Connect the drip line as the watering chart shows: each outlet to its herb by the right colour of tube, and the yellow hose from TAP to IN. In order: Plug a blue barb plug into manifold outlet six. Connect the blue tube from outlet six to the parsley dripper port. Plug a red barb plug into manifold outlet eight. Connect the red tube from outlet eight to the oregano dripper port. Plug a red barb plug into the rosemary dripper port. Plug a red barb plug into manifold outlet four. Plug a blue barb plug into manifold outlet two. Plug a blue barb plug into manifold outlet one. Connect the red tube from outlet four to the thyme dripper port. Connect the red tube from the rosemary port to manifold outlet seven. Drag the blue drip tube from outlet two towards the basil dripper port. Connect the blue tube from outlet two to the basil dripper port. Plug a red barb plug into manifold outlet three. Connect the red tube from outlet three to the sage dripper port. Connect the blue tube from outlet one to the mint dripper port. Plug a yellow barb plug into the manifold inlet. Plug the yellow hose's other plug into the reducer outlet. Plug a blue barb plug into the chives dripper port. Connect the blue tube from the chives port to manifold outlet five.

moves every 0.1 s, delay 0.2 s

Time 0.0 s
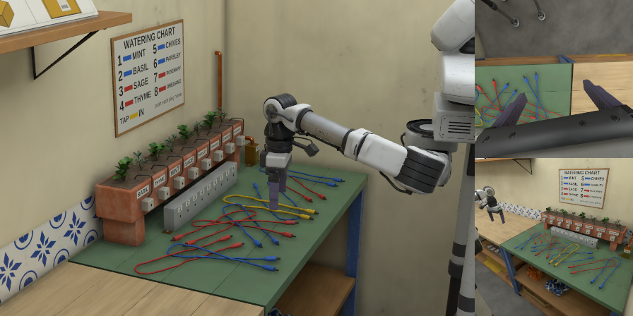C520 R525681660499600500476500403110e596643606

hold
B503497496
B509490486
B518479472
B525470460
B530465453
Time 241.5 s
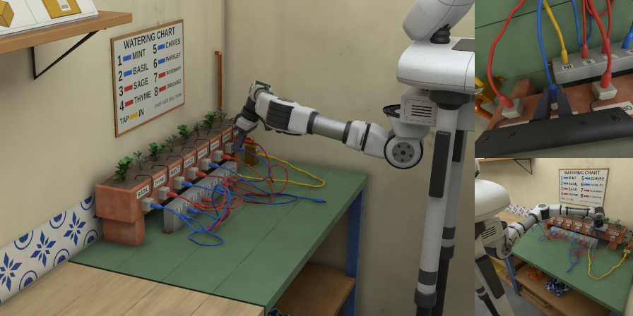C520 R503713856467593515458500409013e535654758

R501500499499500500510
R501500500499500500508
hold
hold
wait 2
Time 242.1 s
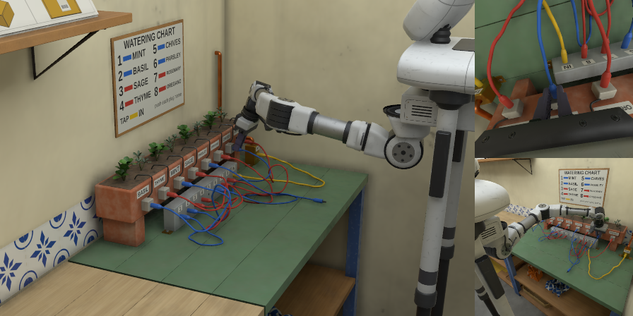C520 R504713856467593515458499409020e535654758

hold
hold
R504490497e501490496
R511481493500502500500
R524481486500513499500
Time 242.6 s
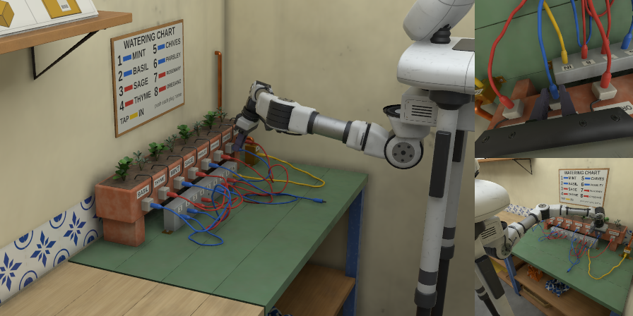C520 R504712856467593514458499409021e535653758

R535489479500526499500
R538499476500535499500e490497452
R535506477500540499500e491505455
R532510479500542498500e493511460
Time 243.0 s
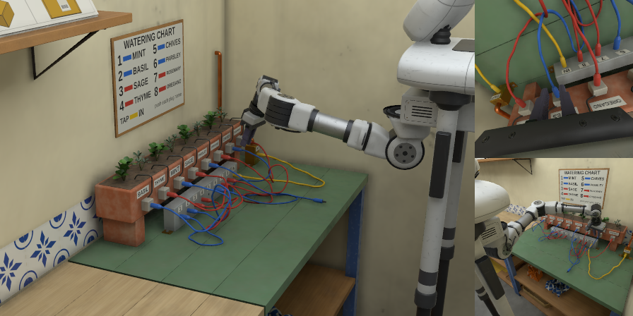C520 R513706851470593520443499418021e533649749

R529510480499542498500
R527510481499542498500
R526510483500542498500
R525510484500542499500e498520481
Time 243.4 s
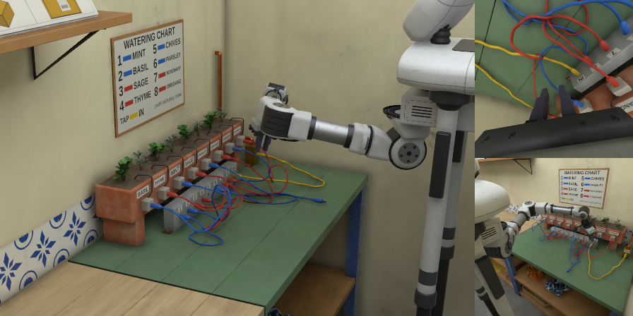C520 R527709841489593534405499469021e529655729

R524509483500542499500e499516485
R524509483500541499500
R524509483500541499500
R524510484499542499500
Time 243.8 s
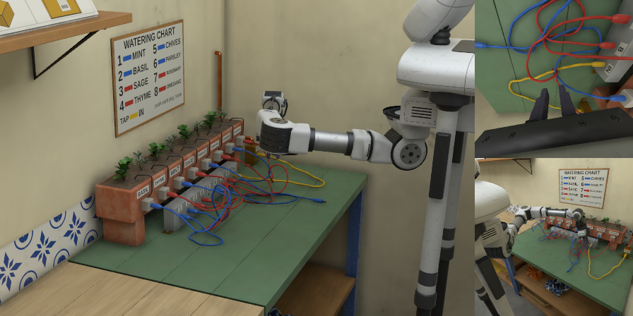C520 R537713833510593534404500528021e528663722

R523510484499542500500e499513504
R523510484500542500500e499509506
R524510483500542499500e500509507
R525511482500541499500e500512510
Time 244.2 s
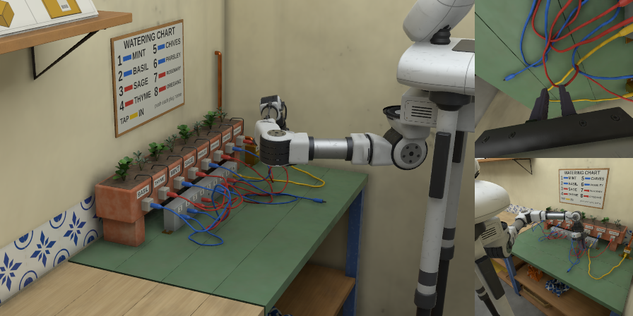C520 R546717826527594522436500577021e528669723

R526511481500541500500e500508510
R527514480500542500500e500509511
R528513480500541500500e500506511
R529516479499538499500e500507509
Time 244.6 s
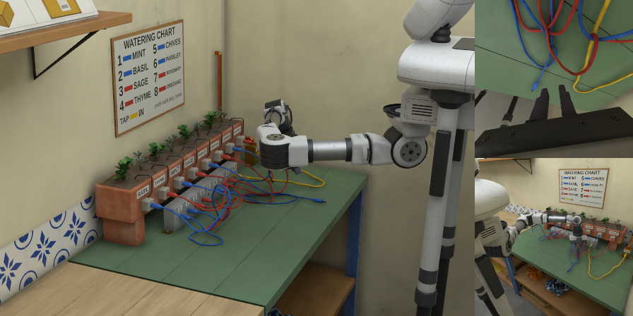C520 R556722818534594504490500599021e528673727

R529518478499534499500
R524517482500524500500
R518515487500513500500
R509509493500505500500
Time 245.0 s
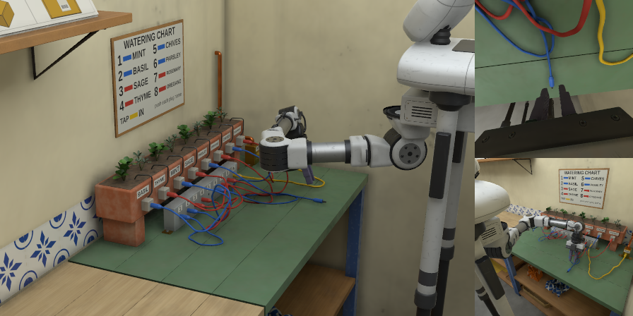C520 R568729809532594485541500591021e529677730

hold
hold
hold
hold
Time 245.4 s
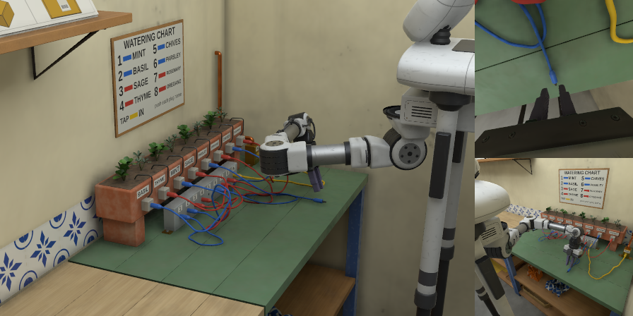C520 R571732807530594483548500588021e529678730

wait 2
R500508501
R500516502500499500500
R500520502e501508500
R500519501500499500500e501506500
R500516501500499500500
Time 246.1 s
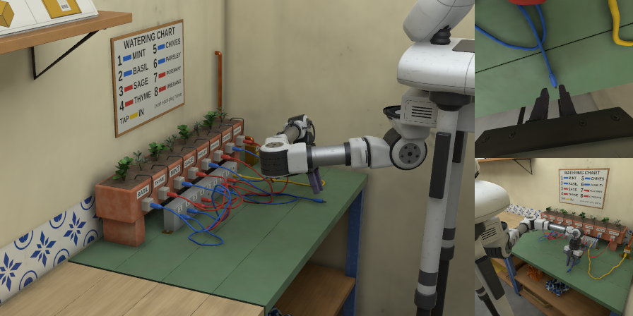C520 R571735807530594484547500588021e529680730

R501512500
R500507500
hold
hold
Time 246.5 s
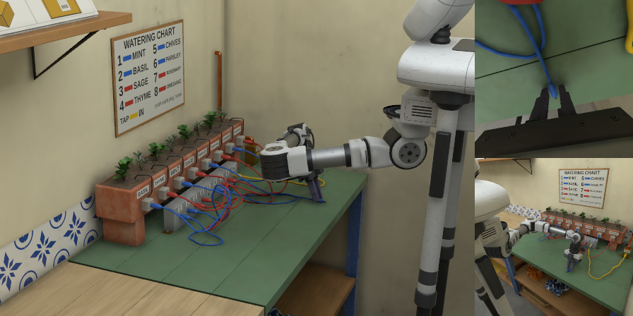C520 R571742808531594484546500589021e529683730

R500499500500500500479
hold
hold
hold
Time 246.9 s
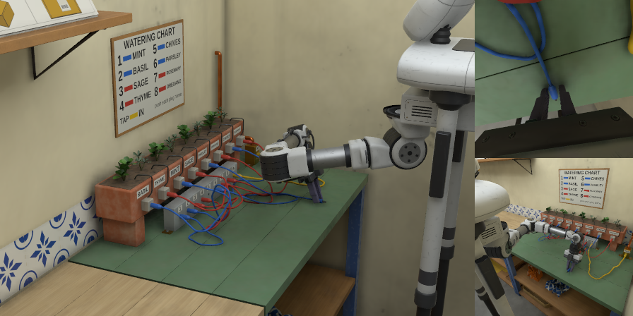C520 R571742808531594484546500589021e529683730

hold
hold
hold
hold
R499488500
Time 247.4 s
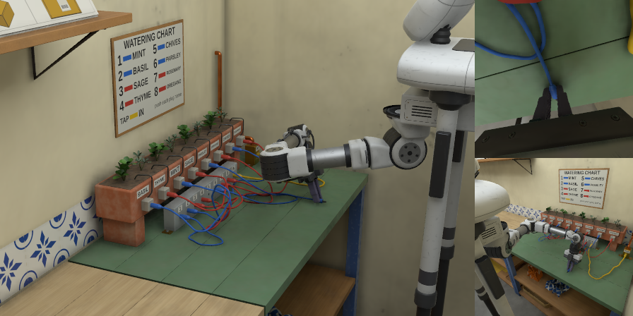C520 R571742808531594484546500589013e529683730

R498474500500498500500
R496457499500490500500e497478490
R494445499500480500500e497471483
R492436499500471500500e498467478
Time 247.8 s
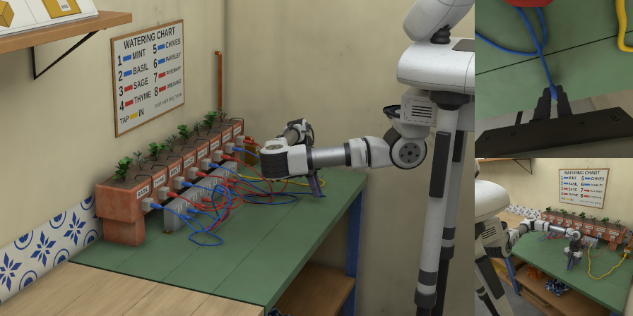C520 R571733807531594486541500591013e529679729

R490434499500466500500e501468475
R486436497500462500500e503468470
R481440496500460500500e506465470
R473451494499459500500e508470466
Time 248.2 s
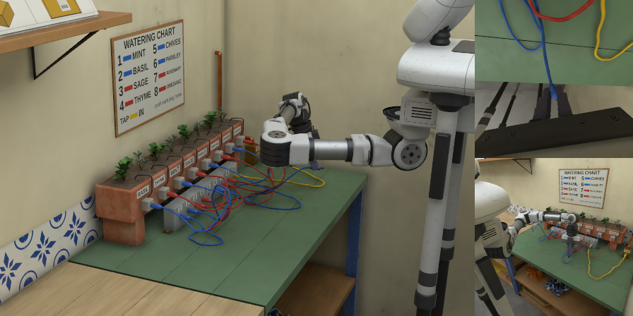C520 R566706807534594502496500600013e528665718

R464458493500459500500e510473467
R457468491500459500500e512476465
R453477489500459500500e513480468
R451486488500459500500e514482470
